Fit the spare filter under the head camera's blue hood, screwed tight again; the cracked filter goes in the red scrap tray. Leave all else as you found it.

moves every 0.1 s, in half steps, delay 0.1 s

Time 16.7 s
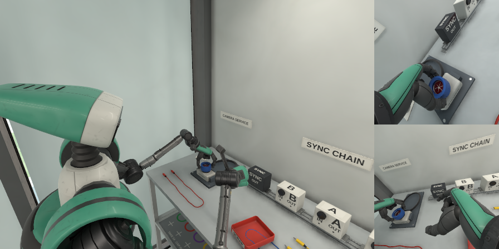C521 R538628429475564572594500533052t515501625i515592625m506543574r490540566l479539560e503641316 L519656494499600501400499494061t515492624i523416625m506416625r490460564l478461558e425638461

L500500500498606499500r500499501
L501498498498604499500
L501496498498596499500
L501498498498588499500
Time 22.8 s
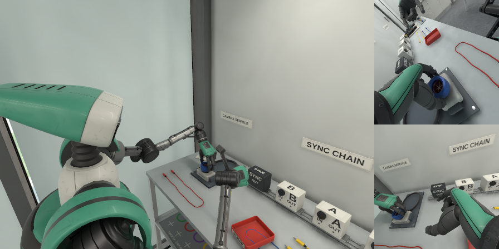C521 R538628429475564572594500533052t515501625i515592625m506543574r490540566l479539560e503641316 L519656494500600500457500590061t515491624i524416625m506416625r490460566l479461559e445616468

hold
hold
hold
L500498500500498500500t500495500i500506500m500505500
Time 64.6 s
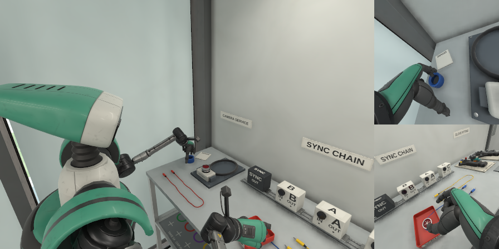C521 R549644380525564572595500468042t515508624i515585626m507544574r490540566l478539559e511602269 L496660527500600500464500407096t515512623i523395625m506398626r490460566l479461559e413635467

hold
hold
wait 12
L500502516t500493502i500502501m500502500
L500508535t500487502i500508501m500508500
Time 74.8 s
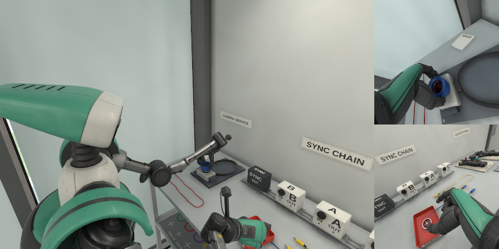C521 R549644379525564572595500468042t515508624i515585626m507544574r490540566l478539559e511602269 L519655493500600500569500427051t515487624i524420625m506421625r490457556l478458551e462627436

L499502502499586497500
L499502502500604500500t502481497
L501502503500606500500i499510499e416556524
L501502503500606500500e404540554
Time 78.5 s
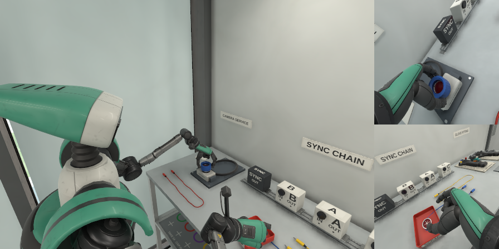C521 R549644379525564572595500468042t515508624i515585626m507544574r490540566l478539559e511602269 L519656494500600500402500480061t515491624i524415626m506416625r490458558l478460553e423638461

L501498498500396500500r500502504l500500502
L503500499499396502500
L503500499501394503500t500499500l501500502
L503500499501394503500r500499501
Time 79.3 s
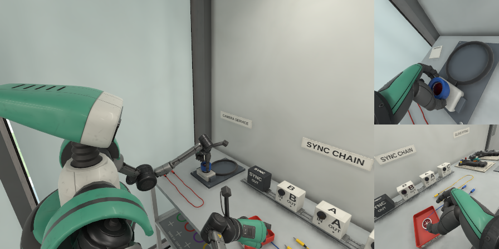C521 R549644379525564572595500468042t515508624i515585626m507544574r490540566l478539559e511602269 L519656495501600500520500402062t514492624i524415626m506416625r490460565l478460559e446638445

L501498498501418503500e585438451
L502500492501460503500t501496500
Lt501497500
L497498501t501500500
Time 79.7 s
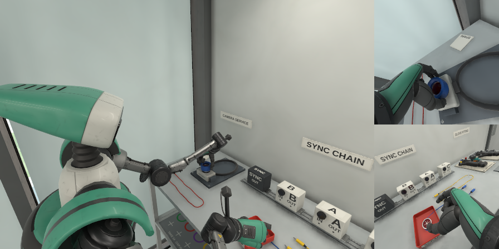C521 R549645379525564572595500468042t515508624i515585626m507544574r490540566l478539559e511603269 L519656494500600500569500428060t515490624i524415626m506416625r490460566l479461560e462627438

Lt500501500
hold
Lt499499500i500505500m500505500
hold
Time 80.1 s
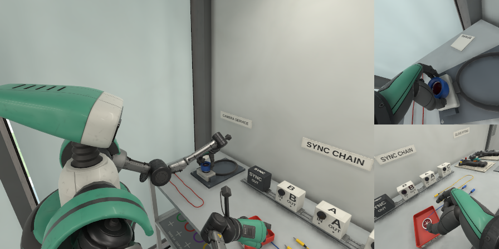C521 R549644380525564572595500468042t515508624i515585626m507544574r490540566l478539559e511602269 L519656494500600501569500428060t515491624i524415626m506416625r490460566l479461560e462627438

L500500500500502500500i500505500m500505500
L498500499500504500500t500494500i500502500
L498500499500526500500t501479498i499508499m500508498r500499498l500499498
L500500500498570499500t502466493i499514497m500515496r500500497l500500497
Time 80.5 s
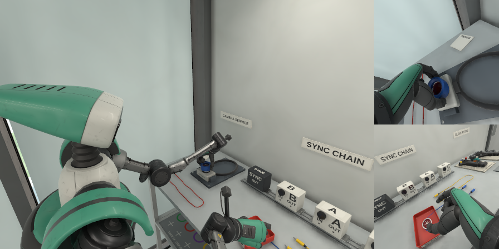C521 R549644380525564572595500468042t515508624i515585626m507544574r490540566l478539559e511602269 L519656494500600501567500425054t515489624i523421626m506420625r490460566l479461559e462628437

L497500501498604499500t502464491i499515497m500517495r500500497l501500497
L496498502500616500500t502468493i499513498m500515496r500500497l501500498e409566520
L498498503503618499500t501473495i499510499m500512497r500500497l501499498e397546555
L498498503501618498500t499478496i499508499m500509498r500500497l500500498e395526570
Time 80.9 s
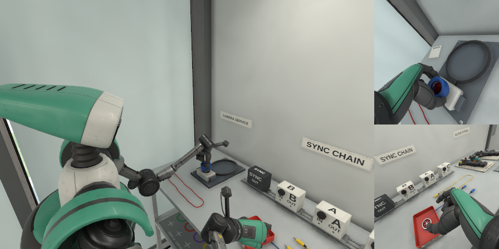C521 R549644379525564572595500468042t515508624i515585626m507544574r490540566l478539559e511602269 L519656494500600500498500400050t517487625i524423625m506421625r490460562l479461556e448641439

L496498502500620500500t498483498i499504500m500506499r500500497l500500498e407510565
L496498502500620500500t497488499i499502500m500504500r500500497l500500498
L496498502499618497500t496491499i500501500m500503500l500499498
L498498503499618497500t495492499r499499498l500499498
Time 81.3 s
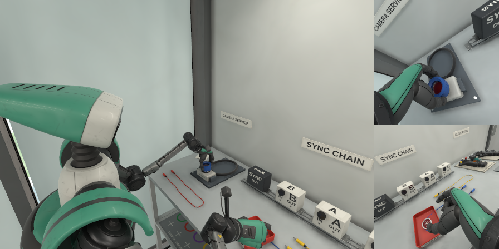C521 R549645379525564572595500468042t515508624i515585626m507544574r490540566l478539559e511602269 L519656493499600500421499438052t517488625i524421626m506421626r491460558l479460553e429644452

L498500503498618499500t495490499i500504500m501505499
L499500506498618499500t496486498i499506499m500507498r500499499l500499499
L499500506498618499500t497484498i499507499m500508498r500498499
L500498504497618498500t498481498i499509499m500511498
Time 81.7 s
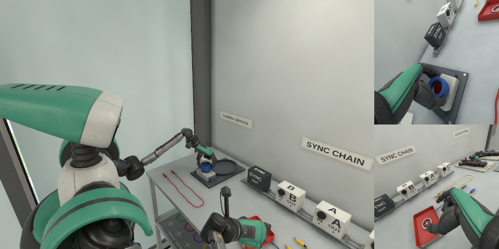C521 R549644379525564572595500468042t515508624i515585626m507544574r490540566l478539559e511602269 L519656493499600500402499521052t516487624i524421625m506420625r490459557l478459551e426636462

L500498504497612498500t498481497i499509499
L501498505498598499500
L502500504498588499500t497483497
L501498503498564499500
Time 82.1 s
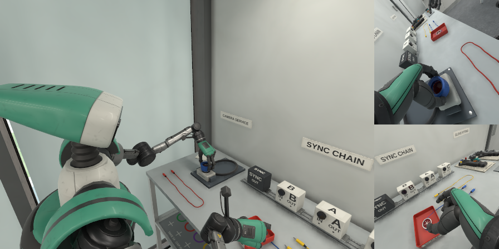C521 R549644379525564572595500468042t515508624i515585626m507544574r490540566l478539559e511602269 L518656494499600500445500584051t517486624i525421625m507420626r490458556l478459551e440621468

L501498503500530500500t496485498i498509499m500510498
Li498508499
Lt497486498
L500500500i499508499
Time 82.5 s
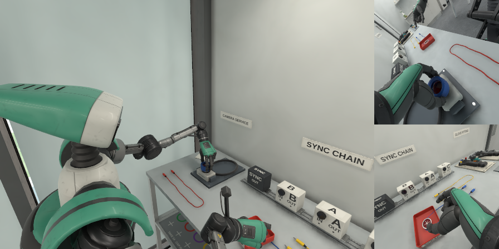C521 R549644379525564572595500468042t515508624i515585626m507544574r490540566l478539559e511602269 L518656494499600500464500593051t516487624i524421625m507420626r490458556l478459551e449611468

hold
hold
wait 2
L500500500
hold
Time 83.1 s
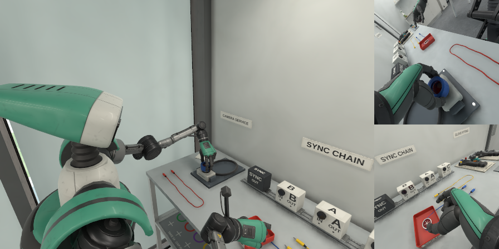C521 R549644379525564572595500468042t515508624i515585626m507544574r490540566l478539559e511602269 L518656494500600500464500593051t515487624i524422625m507420625r490458556l478459551e448612468

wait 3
Lt500485498
hold
hold
L502498501t500489499i499505500m499507499
L504498505500492500500t500496500i500502500m500502500
L504498505500462500500t500501500i500499500m500499500
L502498504501430498500t499501500m500499500
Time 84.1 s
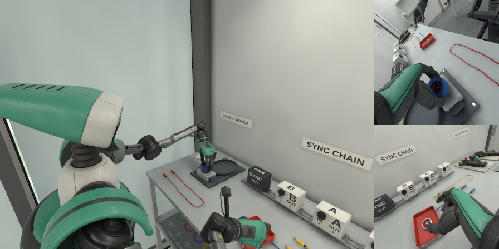C521 R549644379525564572595500468042t515508624i515585626m507544574r490540566l478539559e511602269 L518656494499600500462500592052t516488624i525421626m507420626r490458556l478459551e448612468

L499500502501410498500t499502500i499499500m500498500
L497500501500400500500t500502500i500499500m500498500
L497498501500396500500t500503500i500497500m500497500
L498498499500396500500
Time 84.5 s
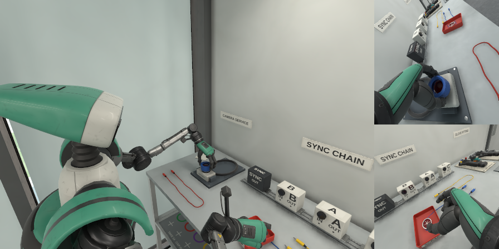C521 R549644380525564572595500468042t515508624i515585626m507544574r490540566l478539559e511602269 L519656494499600500415499553057t515490624i525418626m507418626r490458556l478459551e432628467

L501498498500396500500m500498500
L501500498500396500500i499499500r500501502l500501501e479542464
L501500498501394498500t500499500r500503503l501503503
L503500499500394500500r500501506l500502505
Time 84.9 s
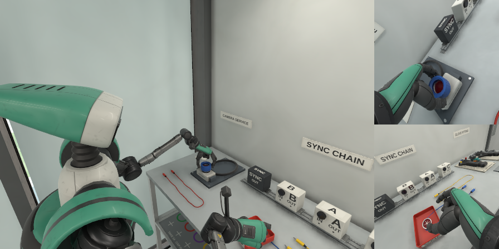C521 R549644380525564572595500468042t515508624i515585626m507544574r490540566l478539559e511602269 L518656494500600500402500478062t515492624i525416626m507415626r490458557l478459551e422638461

L503498499500396500500r500501504
L503500499499396502500r500500503l500500502
L501500498501394503500r500500502l501500502
L501500498501394503500r500500502
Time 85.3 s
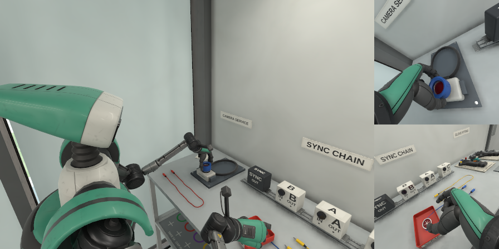C521 R549644380525564572595500468042t515508624i515585626m507544574r490540566l478539559e511602269 L519656495501600499446500416061t515492624i524416626m507415626r490460562l478461556e429643453

L504500498501396503500r500500502l501500502
L504500498501396503500t501498500r500500502
L503500499501396503500l500500501
L501498503499396502500e598432456
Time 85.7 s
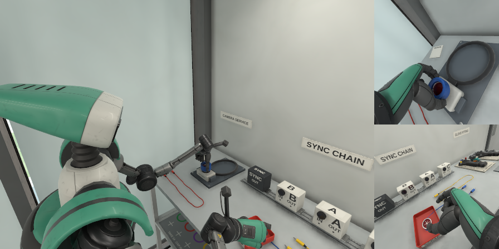C521 R549644379525564572595500468042t515508624i515585626m507544574r490540566l478539559e511602269 L519656495501600500522500402062t514493624i524416626m507415626r490460565l479461558e447638445

L501498498499422502500t501497500e583438452
L502500492500464504500
hold
Lt500499500
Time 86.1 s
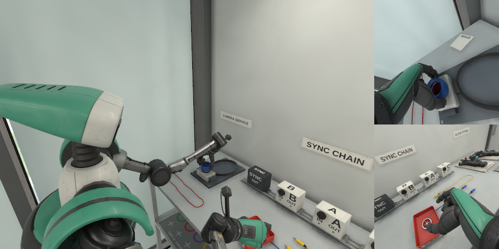C521 R549645379525564572595500468042t515508624i515585626m507544574r490540566l478539559e511602269 L519656495500600500569500428060t515491624i524416626m507415626r490460565l479461559e462627438

Lt500501500
Lt499500500i500504500m499505500r500500501l500500501
L498498499500502500500
L498498499498504499500t500499500i500505500m500506500
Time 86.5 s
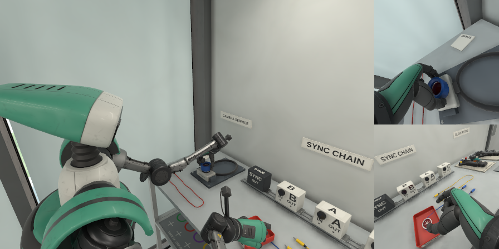C521 R549645380525564572595500468042t515508624i515585626m507544574r490540566l478539559e511602269 L519656495500600501569501428060t515491624i524417626m507416626r490460566l479461559e462627438

L498498499t500495500i500501500m500502499
L498498499500528500500t501483499i499506499m500507498r500500498l501499498
L500500500500574500500t502469495i499512498m500513496r500500497e441562504
L498500499500606500500t502463491i499516497m500517495r500500497l501500497
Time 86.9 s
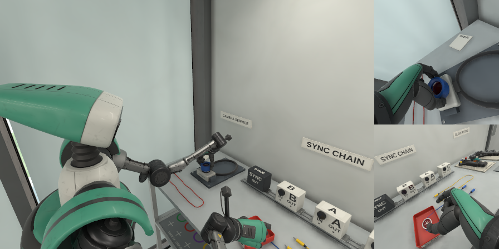C521 R549645380525564572595500468042t515508624i515585626m507544574r490540566l478539559e511602269 L519656494500600500562500422053t516489624i524421625m506421625r490460566l479461559e460629437

L496498500501618498500t501467492i499513498m500515496r500500497l500500497e404568528
L495498501501620498500t500469493i498514498m500516496r500500497e397548548
L495498501500618500500t499474495i498511498m500513497r500500497l500500498
L495498501500618500500t498479497i499509499m500510498r500500497l501499498
